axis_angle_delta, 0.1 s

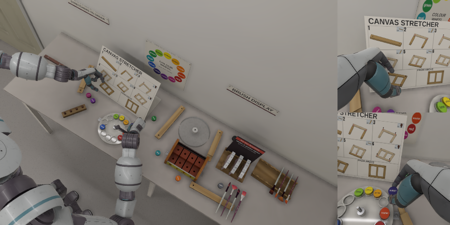R 648 -10 92, -3 43 -90, 100 8 0, 14, tips 21 34 153, 23 83 155, 9 54 84. L 650 330 131, 21 -53 -82, -93 -37 0, 31, tips 21 -23 154, 22 -93 155, 9 -54 93. Base. Camera 271 -526 1682, 35 25 -90, 74 -66 10

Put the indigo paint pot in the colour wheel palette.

right position: -5.3 1.4 0.1; rotation: 0.88 0.14 0.45 4.5; gripper: 0.0; thumb: 0.1 0.5 -0.1; index: 0.1 -0.5 -0.1; middle: 0.0 0.0 0.0
left position: 0.0 0.0 0.1; rotation: 0.85 -0.42 0.32 0.1; gripper: 3.0; thumb: 0.0 0.0 0.0; index: 0.0 0.0 0.0; middle: 0.0 0.0 0.0
base: 0.0 0.0 0.0
